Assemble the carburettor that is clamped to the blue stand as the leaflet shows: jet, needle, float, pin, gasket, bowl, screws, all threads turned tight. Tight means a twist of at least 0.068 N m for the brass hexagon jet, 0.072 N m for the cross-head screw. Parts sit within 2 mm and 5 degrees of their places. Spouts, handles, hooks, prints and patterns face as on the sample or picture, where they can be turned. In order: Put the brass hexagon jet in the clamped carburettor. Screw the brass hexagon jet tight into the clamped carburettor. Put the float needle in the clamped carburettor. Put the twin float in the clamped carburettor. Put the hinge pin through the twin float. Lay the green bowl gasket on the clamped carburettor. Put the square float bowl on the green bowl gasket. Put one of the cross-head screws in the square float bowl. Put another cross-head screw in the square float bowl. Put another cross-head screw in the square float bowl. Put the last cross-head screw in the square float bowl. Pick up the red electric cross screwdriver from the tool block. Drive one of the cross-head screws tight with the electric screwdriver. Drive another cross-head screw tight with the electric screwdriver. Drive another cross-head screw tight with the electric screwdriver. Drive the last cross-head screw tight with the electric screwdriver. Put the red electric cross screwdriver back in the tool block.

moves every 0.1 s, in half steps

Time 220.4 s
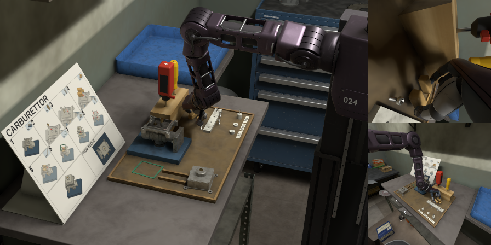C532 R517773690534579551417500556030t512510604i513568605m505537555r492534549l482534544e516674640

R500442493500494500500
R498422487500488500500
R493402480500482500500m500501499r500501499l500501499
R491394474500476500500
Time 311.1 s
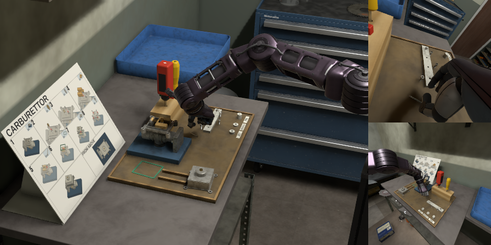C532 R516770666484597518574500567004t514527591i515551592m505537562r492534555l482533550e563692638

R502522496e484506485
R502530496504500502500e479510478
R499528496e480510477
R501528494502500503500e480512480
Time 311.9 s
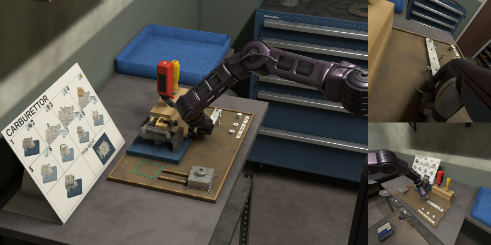C532 R516779666481596521574500567004t514527591i515551592m505537562r492534555l482533550e558694633

R502498496
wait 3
R500502497500498500500
R500506497e492502489
R500506497500496500500e486500485
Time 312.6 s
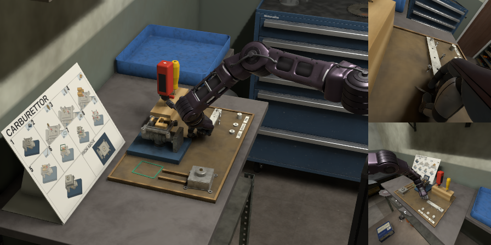C532 R516780666481596520574500568004t514527591i515551592m505537562r492534555l482533550e558695633

R502504499e488500487
R503502498
R503504498
hold
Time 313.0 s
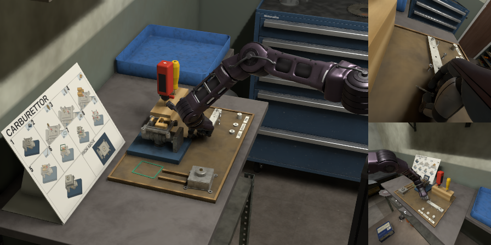C532 R516781666481596520573500569004t515527591i515551592m505537562r492534555l482533550e557694631

R502502496
R503498498
hold
hold
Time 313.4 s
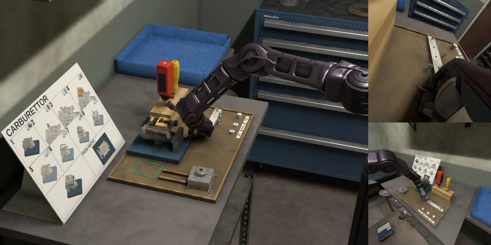C532 R516781666481596520573500569004t515527590i515551592m505537562r492534555l482533550e557694631

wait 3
R502498496t500505500i501495500
hold
Rt500505500i501495500
Rt500503500i500495500
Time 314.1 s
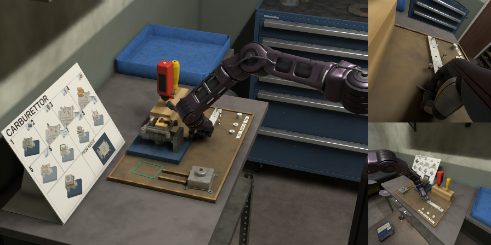C532 R516781666481596520573500569000t515532590i516546592m505537562r492534555l482533550e557694631

Rt500503500i500495500
hold
R500500497t500499499i500499499
Rt500502498i501497498m500500499r500500499l500500499
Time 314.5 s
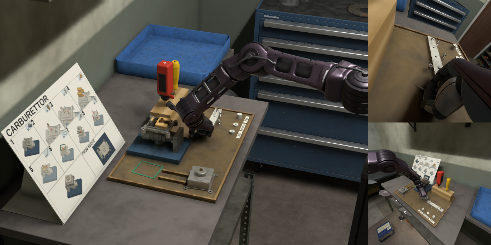C532 R516781666481596520573500569000t515532590i516544592m505537562r492534555l482533550e557694631

Rt500503497i501496497m500500497r500500497l500500498
Rl501500498
Rt500504499m500500497l501500498
R503500498m500500497r500500498l501500498
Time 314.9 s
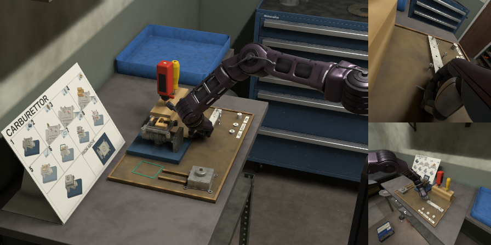C532 R516781666481596520573500569000t515533590i516543591m505537559r492534552l483533547e556695631

Rr500500498
Rm500500497r500500498l500500498
hold
Rm500500498r500501498l500501498
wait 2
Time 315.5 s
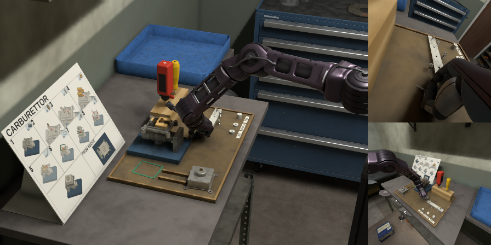C532 R516781666481596520573500569000t515533590i516543591m506537555r492534549l482534544e556695631

R503492498
R503486498m500501499r500501499
R502482499e497486500
R503484498t501502499i500498499e495488496
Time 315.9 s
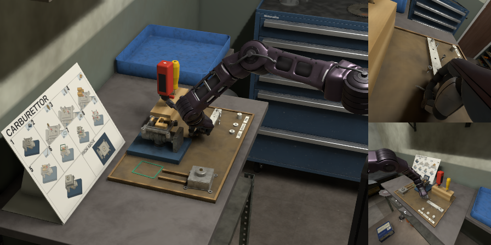C532 R516779666481596520573500569000t514533590i516543591m506538554r492535548l482534544e557693632

R502488496m500500501r500500501l500500501e495492496
Rm500499502
Rr500500502
Rm500500502l500500501
hold
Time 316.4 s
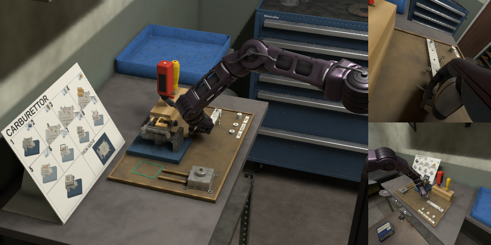C532 R516778666481596520573500569000t515533590i516544592m506537557r492535550l482534546e557692631

hold
hold
R505498496
hold
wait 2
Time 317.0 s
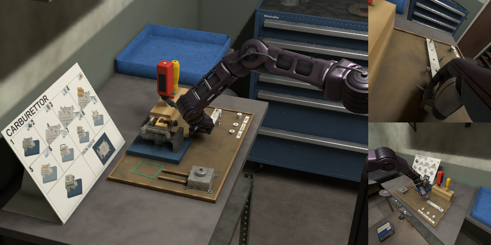C532 R516778666481596520573500569000t515533590i516544592m506537557r492535550l482534546e557692631

R503484498
R503470498
R503462498500498500500
R503464498500496500500
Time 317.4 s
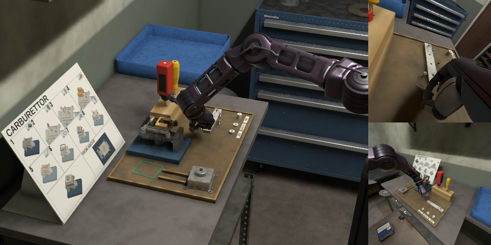C532 R516773666481596520572500569000t515533590i516544592m506537557r492535550l482534546e559689634

R500466497500488500500
R498466494500480500500
R495466494500472500500
R495464494500468500500
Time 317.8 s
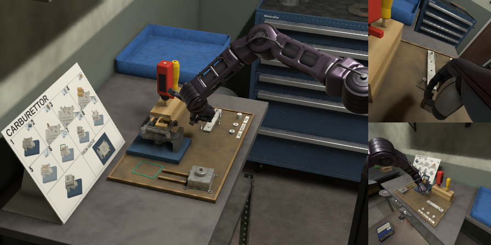C532 R515768665479596517564500577000t515533590i516544592m506537557r492535550l482534546e562683637

R494466495500464500500
R492466493500464500500
R492466493500462500500
R494464492500464500500
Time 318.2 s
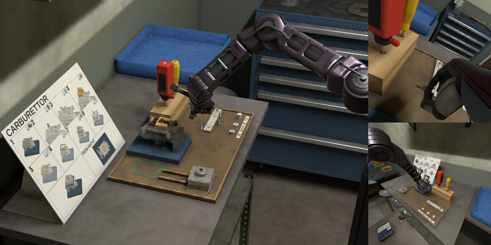C532 R514760664475596511540500591000t515533590i516544592m506537557r492535550l482534546e567677640

R495464494500464500500
R494466495501464502500
R494468495501464502500
R492468493500464500500
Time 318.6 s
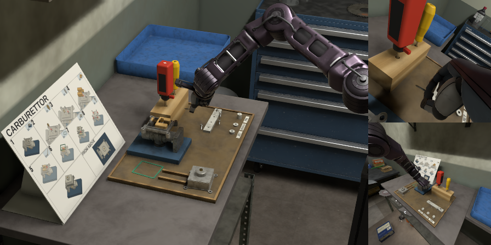C532 R512754663473596505518500598000t515533590i516544592m506537557r492535550l482534546e573671643

R491470494500464500500
R490474493498464501500
R487482492498464501500
R487488492500464500500
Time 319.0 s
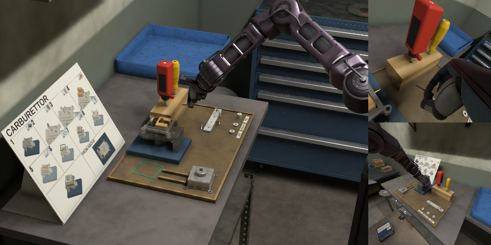C532 R510750662473596498496501600000t515533590i516544592m506537557r492535550l482534546e577667644

R485492494500464500500
R484496492498464501500
R481498492498464501500
R481500492500464503500
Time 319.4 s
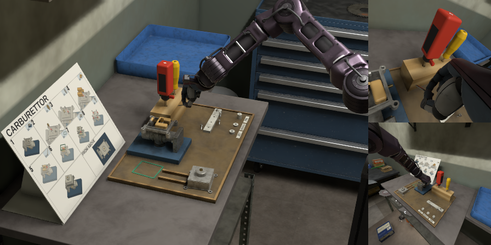C532 R506749661474596491469501595000t515533590i516544592m506537557r492535550l482534546e580667646

R481500492501464502500
R481500492501464502500
R481500492500464500500
R481502492498464501500
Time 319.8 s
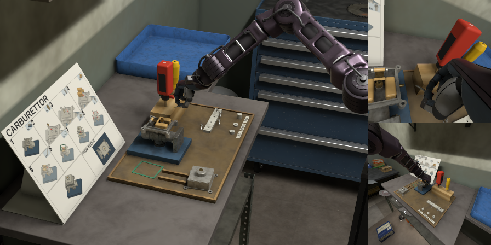C532 R503750660476596485450501586000t515533590i516544592m506537557r492535550l482534546e580668646

R481502492498464501500
R481502492498464501500
R483500490500466500500
R481500492501464502500e476498481
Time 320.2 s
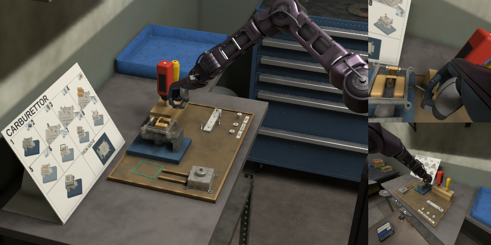C532 R498750658481596478428501570000t515533590i516544592m506537557r492535550l482534546e578667645

R481498492500464503500e495522504
R480498493500464503500
R481500492498464501500
R483502490500464500500
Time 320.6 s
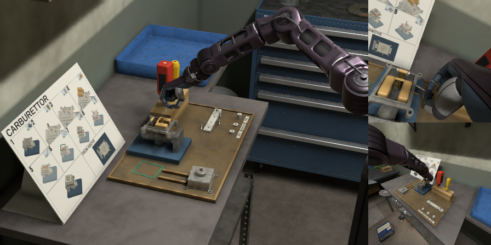C532 R494750658485595474414501551000t515533590i516544592m506537557r492535550l482534546e580676649

R483502490501464502500
R480504490501468502500
R481506494501476502500
R480510497500486500500
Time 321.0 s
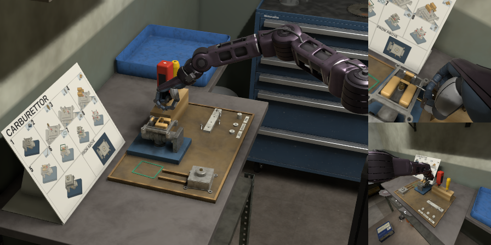C532 R490751657490595471406500534000t515533590i516544592m506537557r492535550l482534546e581690651

R480512500500492500500
R477516502
R476518505
R478516504
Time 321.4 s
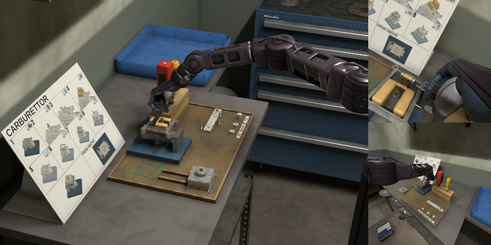C532 R486755658491595471405501531000t515533590i516544592m506537557r492535550l482534546e576697648

R486510501
hold
hold
hold
